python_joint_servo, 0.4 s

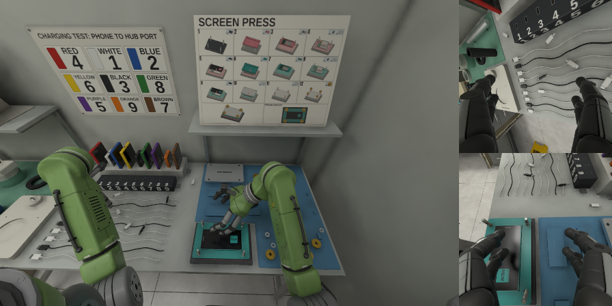R joints -15 -28 75 80 95 -140 88, 403 51 90, -1 64 -77, 100 2 1, 97, tips 18 -57 147, 18 56 147, -18 56 147, -18 -56 147. L joints 33 -26 88 70 114 133 161, 417 505 131, 19 47 -86, -26 -82 -51, 126, tips 18 74 147, 18 -74 146, -18 -74 146, -18 74 147. Torso joints 582. Base. Camera 115 4 635, 74 3 -67, 4 -100 0
right.servo_j([-0.259, -0.492, 1.306, 1.392, 1.662, -2.443, 1.530])
right.gripper.move(0.097)
right.move_thumb(0.018, -0.057, 0.147)
right.move_index(0.018, 0.056, 0.147)
right.move_middle(-0.018, 0.056, 0.147)
right.move_ring(-0.018, -0.056, 0.147)
left.servo_j([0.579, -0.453, 1.541, 1.214, 1.984, 2.318, 2.814])
left.gripper.move(0.126)
left.move_thumb(0.018, 0.074, 0.147)
left.move_index(0.018, -0.074, 0.146)
left.move_middle(-0.018, -0.074, 0.146)
left.move_ring(-0.018, 0.074, 0.147)
torso.move(0.582)
base.move(0.000, 0.000, 0.000)

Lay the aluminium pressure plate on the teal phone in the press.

right.servo_j([-0.156, -0.082, 1.066, 1.067, 1.638, -2.264, 1.259])
right.gripper.move(0.122)
right.move_thumb(0.018, -0.069, 0.146)
right.move_index(0.018, 0.068, 0.146)
right.move_middle(-0.018, 0.069, 0.146)
right.move_ring(-0.018, -0.068, 0.146)
left.servo_j([0.581, -0.455, 1.543, 1.214, 1.984, 2.319, 2.813])
left.move_middle(-0.018, -0.074, 0.147)
